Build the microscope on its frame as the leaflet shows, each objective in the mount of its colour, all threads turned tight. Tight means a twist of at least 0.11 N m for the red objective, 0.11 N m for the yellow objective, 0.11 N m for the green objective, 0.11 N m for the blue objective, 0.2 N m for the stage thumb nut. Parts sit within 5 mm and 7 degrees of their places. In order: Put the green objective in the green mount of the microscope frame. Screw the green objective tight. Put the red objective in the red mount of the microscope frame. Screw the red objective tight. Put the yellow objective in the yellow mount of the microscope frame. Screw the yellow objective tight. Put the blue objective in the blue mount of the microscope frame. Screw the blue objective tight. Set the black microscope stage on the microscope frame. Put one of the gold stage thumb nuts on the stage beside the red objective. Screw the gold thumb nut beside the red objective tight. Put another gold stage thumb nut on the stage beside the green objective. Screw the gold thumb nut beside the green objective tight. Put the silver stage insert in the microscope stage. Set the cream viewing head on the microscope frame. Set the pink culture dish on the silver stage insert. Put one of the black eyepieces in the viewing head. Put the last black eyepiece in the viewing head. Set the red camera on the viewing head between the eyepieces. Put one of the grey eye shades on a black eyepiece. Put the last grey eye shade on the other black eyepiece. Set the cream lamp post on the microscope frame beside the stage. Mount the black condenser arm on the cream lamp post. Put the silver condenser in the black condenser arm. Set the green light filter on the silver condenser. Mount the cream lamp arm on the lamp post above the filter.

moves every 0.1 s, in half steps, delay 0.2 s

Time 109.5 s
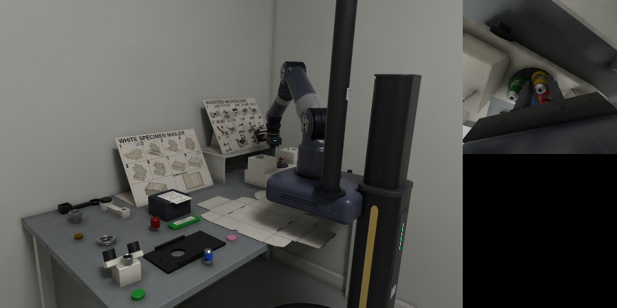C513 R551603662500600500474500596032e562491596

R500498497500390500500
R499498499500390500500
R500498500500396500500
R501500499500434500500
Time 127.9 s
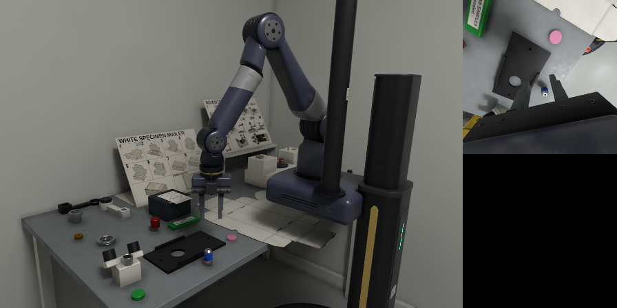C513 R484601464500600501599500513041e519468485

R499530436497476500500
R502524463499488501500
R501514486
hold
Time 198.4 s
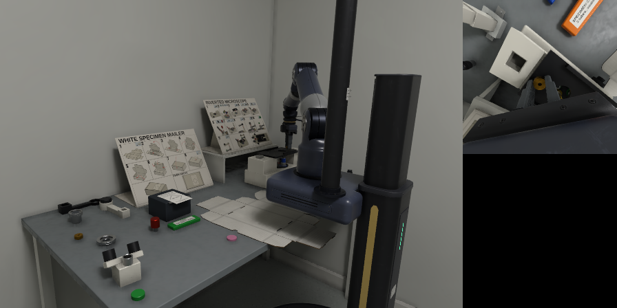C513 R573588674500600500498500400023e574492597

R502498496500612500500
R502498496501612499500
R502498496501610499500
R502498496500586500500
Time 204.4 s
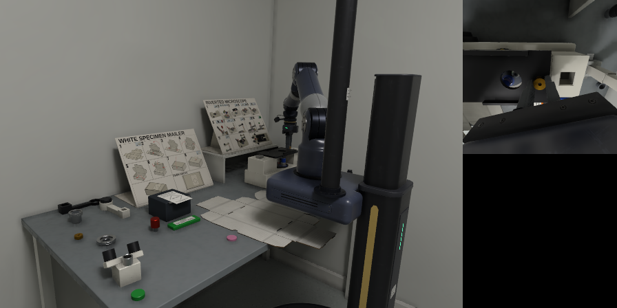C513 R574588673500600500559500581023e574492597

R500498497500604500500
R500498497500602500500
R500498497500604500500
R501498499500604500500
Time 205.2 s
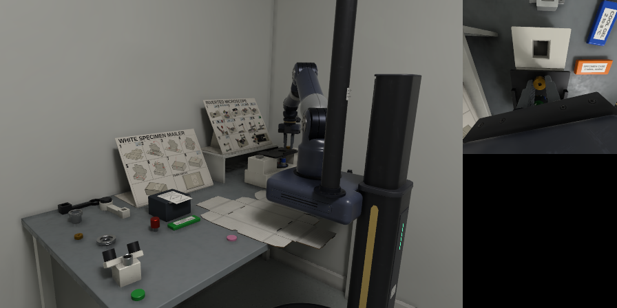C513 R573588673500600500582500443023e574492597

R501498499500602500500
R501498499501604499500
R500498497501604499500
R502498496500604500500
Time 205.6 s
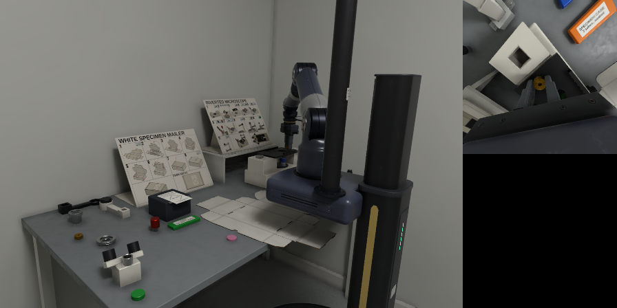C513 R573588673500600500519500402023e574492598

R502498496500604500500
R502498496501606499500
R502498496501602499500
R502498496500604500500
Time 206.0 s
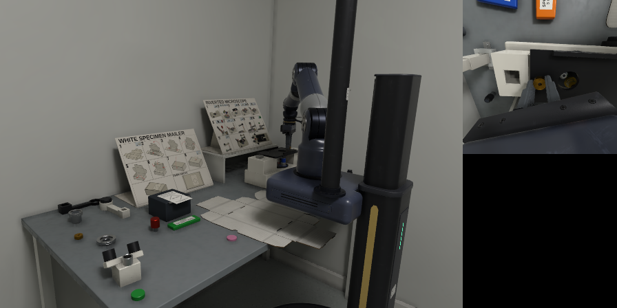C513 R573588674500600500444500417023e574492597

R502498496500596500500
R502498496500560500500
hold
hold
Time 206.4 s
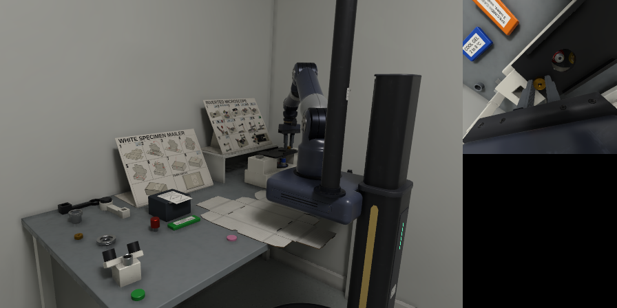C513 R573588674500600500404500473023e574492598

R502498496500500500500
hold
R502498496500500500510
R502498496500498500509
R500498497
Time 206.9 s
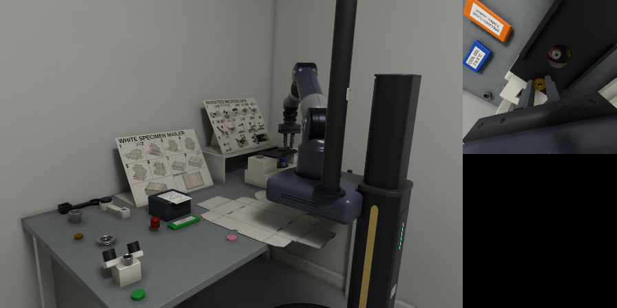C513 R574588674500600500402500478026e574492598

hold
R499498499500492500500
R500498497500454500500
R500498497500412500500
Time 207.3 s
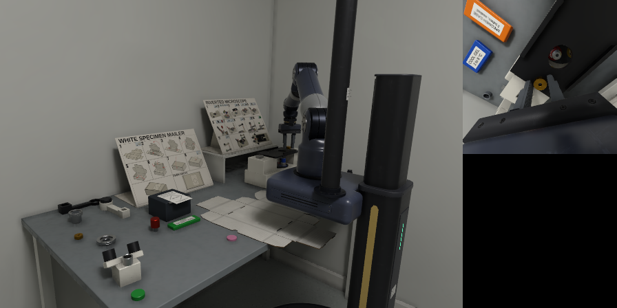C513 R574588673500600500403500476032e574492597

R500498497500394500500
R499498499500388500500
R500498500500390500500
R501498499500388500500
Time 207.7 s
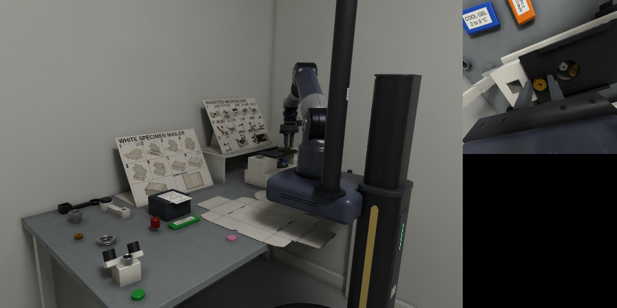C513 R574588673500600500444500417032e574492597

R500498497500388500500
R500498497500388500500
R500498497500390500500
R501498499500388500500
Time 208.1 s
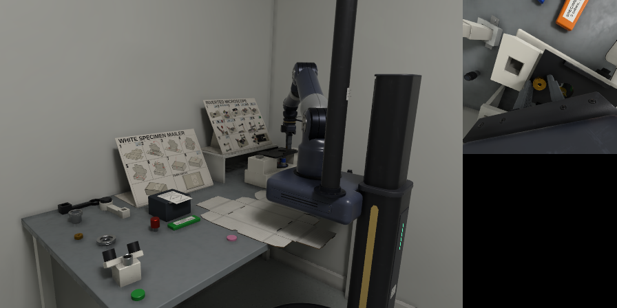C513 R574588673500600500523500403032e574492597

R501498499500390500500
R500500497500390500500
R500498497500388500500
R499498499499388499500
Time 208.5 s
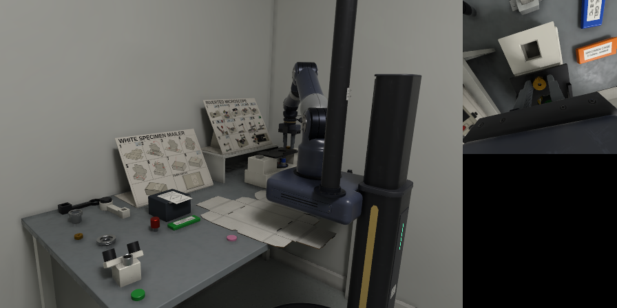C513 R574588673500600500587500451032e574491597

R499498499499388499500
R500500497499390501500
R501498499499388501500
R501498499500390500500
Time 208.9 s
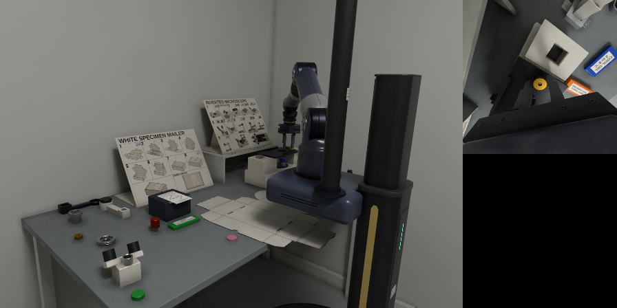C513 R574588673500600500595500533032e574492597

R499498499500388500500
R500498497500388500500
R500498497500388500500
R500498497500388500500
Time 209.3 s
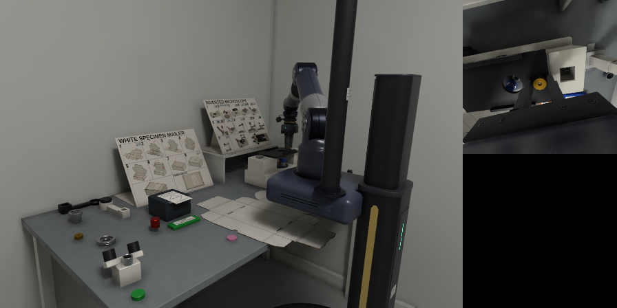C513 R574588673500600500540500592032e574492597

R500498500500388500500
R500498500500388500500
R500498497500390500500
R500498497500390500500
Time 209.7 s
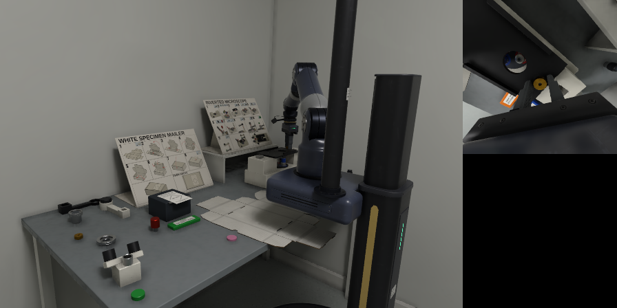C513 R574588674500600500458500591032e574492598

R500498497500388500500
R500498497500398500500
R499498499500434500500
R500498500
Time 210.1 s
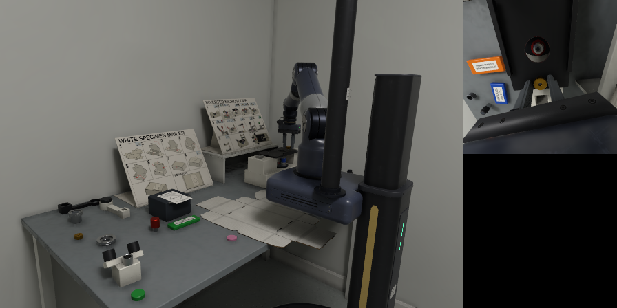C513 R574588673500600500405500533032e574492597

hold
R501498499501500501495
R500498497
R500498497500500500495
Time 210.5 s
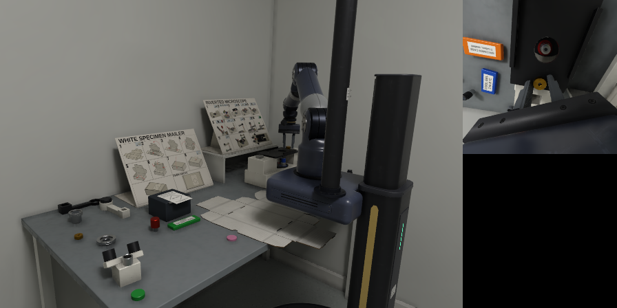C513 R574588674500600500403500523029e574492597

hold
R500498497500500500495
hold
R500498497500500500495
hold
R500498497500500500504
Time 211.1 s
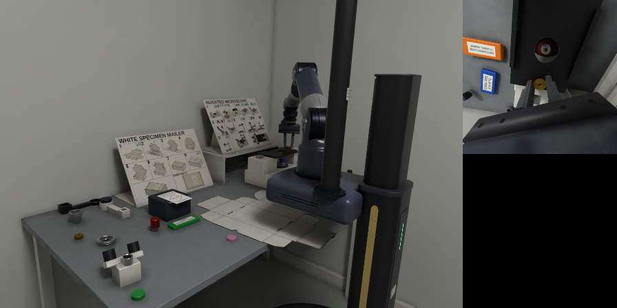C513 R574588673500600500403500523025e574492597

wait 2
R500498497500546500500
R500500497500594500500
R500500497500612500500
R500498497500610500500
R500500497500612500500
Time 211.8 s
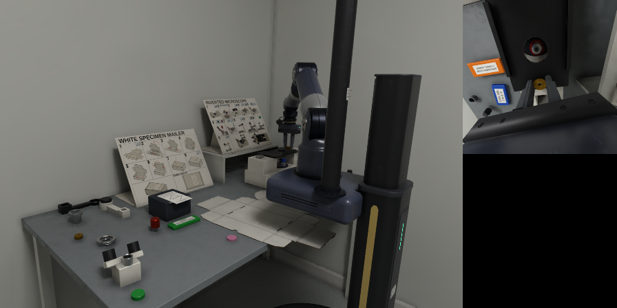C513 R573588673500600500428500570025e574492597

R500500497501612499500
R500500497501612499500
R500500497500612500500
R500498497501612501500
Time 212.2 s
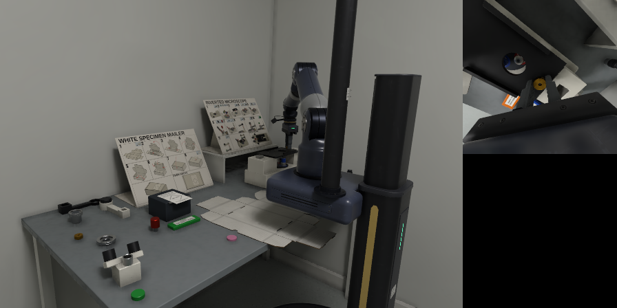C513 R573588674500600500504500600025e574492597

R500498497501612501500
R502498496500612500500
R502498496500610500500
R502498496500610500500
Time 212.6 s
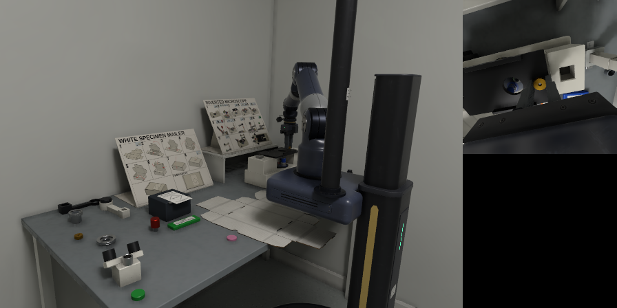C513 R573588674500600500577500564025e574492597

R500498497500610500500
R500498497500612500500
R500498497500612500500
R500498497500612500500
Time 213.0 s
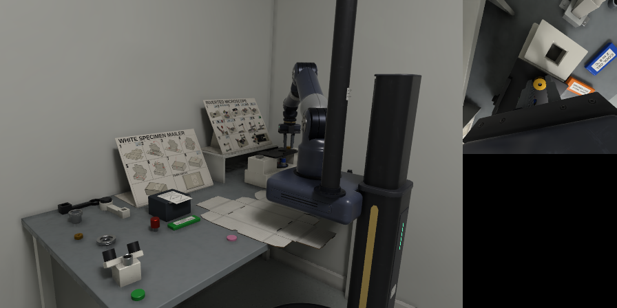C513 R574588674500600500599500487025e574492597

R500498497500610500500
R500498497500612500500
R500500497501612499500
R500498497501612499500
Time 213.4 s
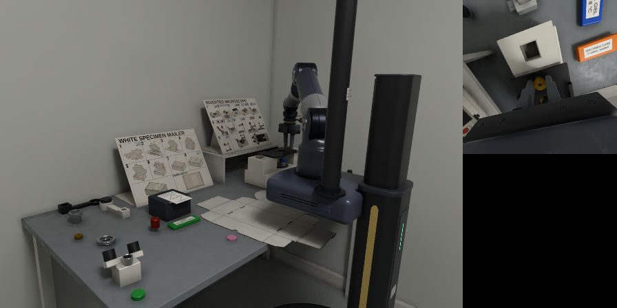C513 R574588674500600500557500418025e574492598

R500498497500610500500
R500498497501612501500
R500498497501612501500
R500498497500612500500
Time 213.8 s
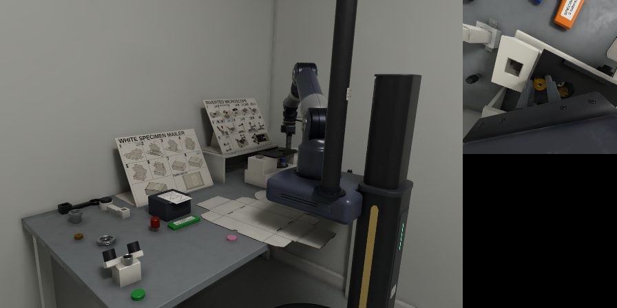C513 R574588673500600500478500402025e574492598

R500498497500612500500
R500498497500612500500
R500498497500602500500
R500498497500564500500
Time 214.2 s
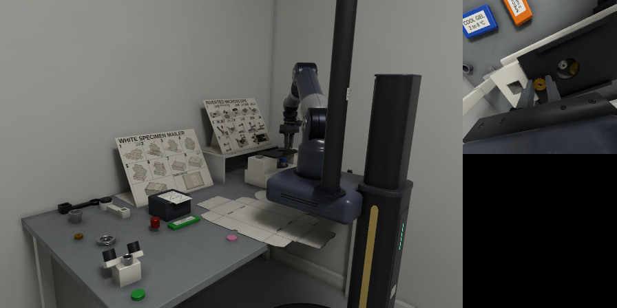C513 R574588673500600500413499451025e574492597

hold
R500498497500504500500
hold
hold
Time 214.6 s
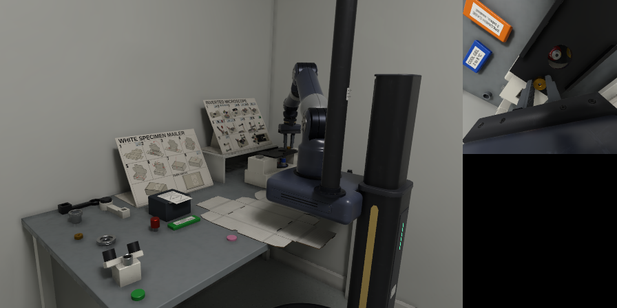C513 R574588673500600500402499478025e574492597

R500498497500500500510
R500498497500500500507
hold
hold
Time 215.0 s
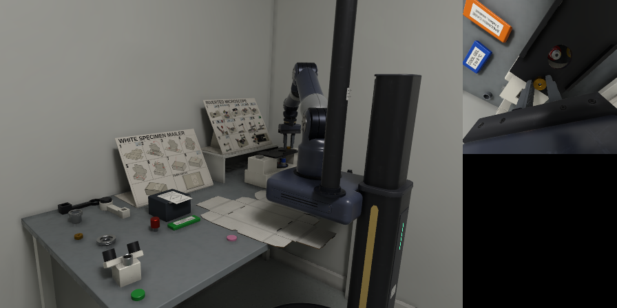C513 R574588673500600500402499478032e574492597

R501498499501492499500
R501498499500454500500
R499498499500412500500
R499500499500392500500
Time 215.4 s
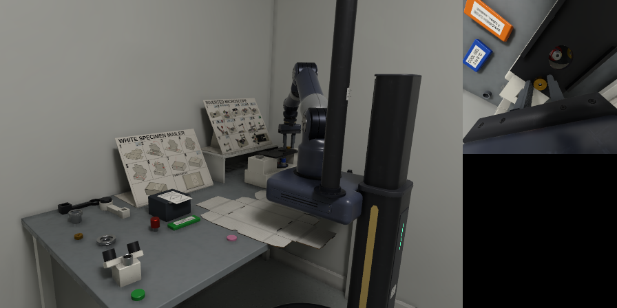C513 R574588673500600500406500465032e574492597

R500498497500388500500
R501498499500390500500
R501498499500390500500
R500498497500390500500
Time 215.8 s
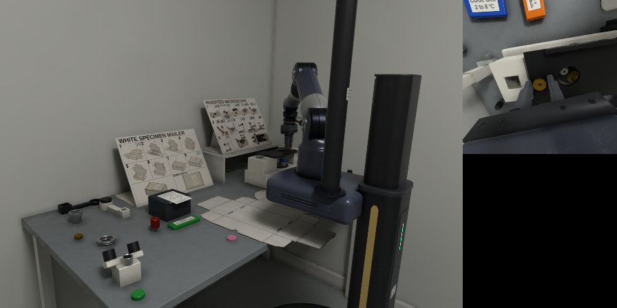C513 R574588673500600500462500408032e574492597

R500498497500390500500
R500498497500388500500
R500498497500388500500
R500498500500388500500
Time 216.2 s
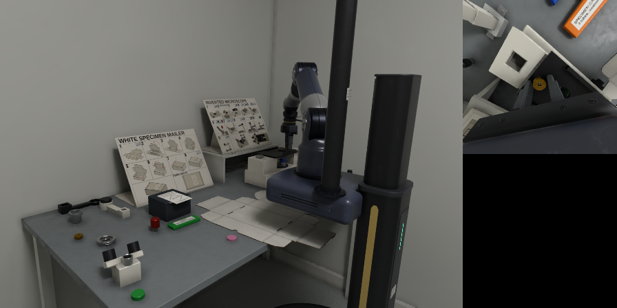C513 R574588673500600500542500409032e574492597

R500498500499390499500
R500500497499388499500
R500498497500390500500
R500498497500390500500
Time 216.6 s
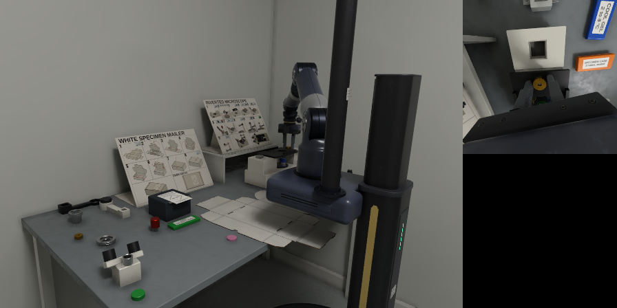C513 R574588673500600500596499471032e574492597

R500498497500390500500
R500498497500388500500
R501498499500388500500
R501498499499390499500
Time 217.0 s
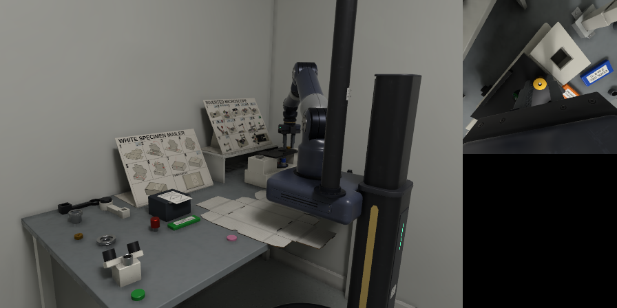C513 R574588673500600501586500551032e574491597

R499498499499390499500
R499498499500390500500
R500498497500390500500
R501498499500390500500
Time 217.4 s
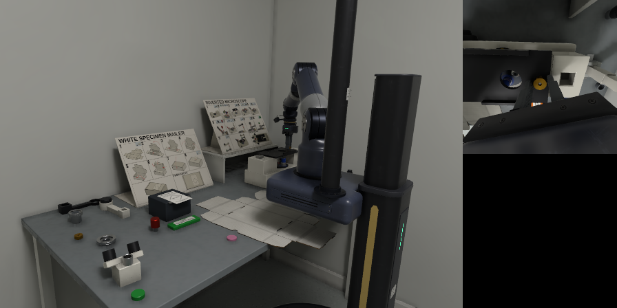C513 R573588673500600500520500598032e574492597

R499498499500388500500
R500500497500388500500
R500498497500388500500
R501498499500388500500
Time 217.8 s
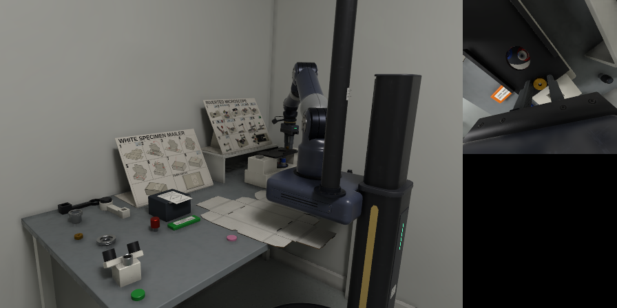C513 R574588673500600500442500582032e574492597

R501498499500396500500
R500498497500436500500
R499498499500476500500
hold
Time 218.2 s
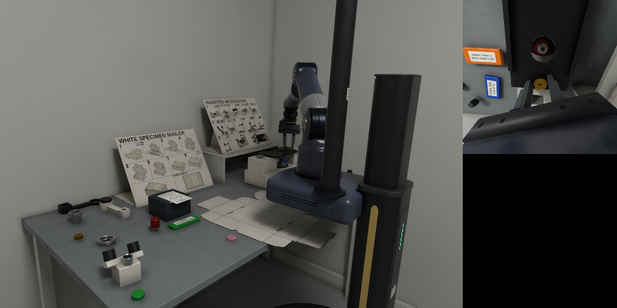C513 R574588673500600500403500526032e574492597

R500500497500500500468
R500498497
hold
hold
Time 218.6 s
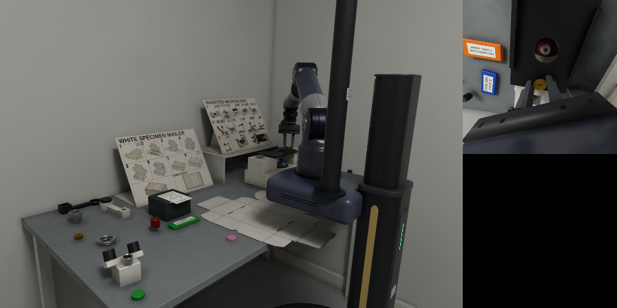C513 R573589673500600500403500524025e574492597

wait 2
R501498499500546500500
R501498499500592500500
R501498499500610500500
R501498499501610499500
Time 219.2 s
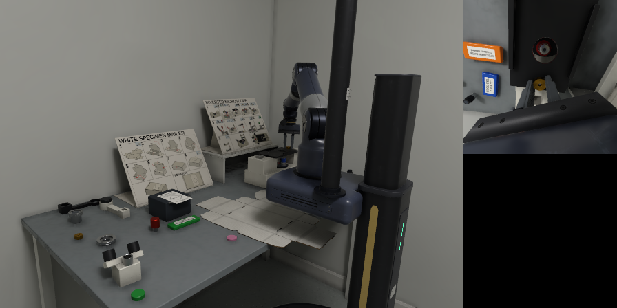C513 R573589673500600500411500546023e574492597

R501498499501610499500
R501498499500610500500
R501498499500610500500
R501498499500610500500
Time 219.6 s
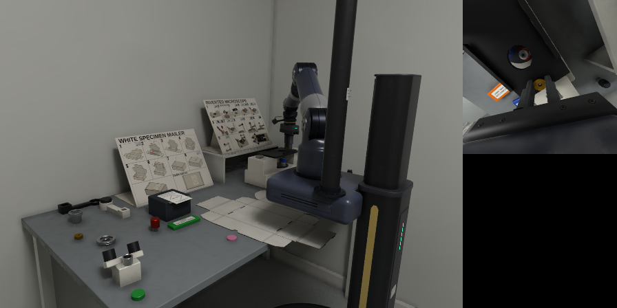C513 R573589673500600500473500596023e574492598

R502498496500610500500
R502498496501610499500
R502498496501612499500
R502498496500610500500
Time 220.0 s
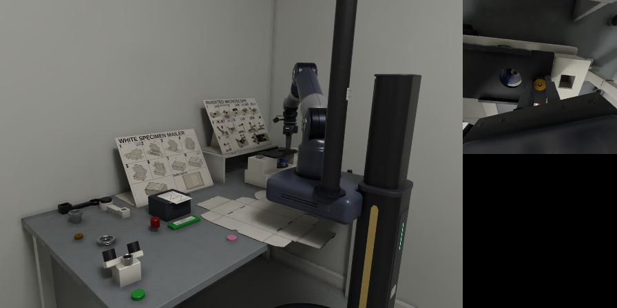C513 R573589674500600500553500585023e574492597

R502498496500610500500
R502498496500610500500
R502498496500610500500
R502498496500610500500
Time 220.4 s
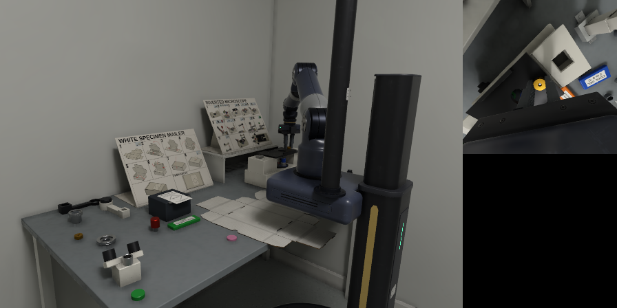C513 R574589674500600500598500519023e574492598

R502498496500610500500
R500498497501612499500
R500498497501610499500
R500498497500612500500
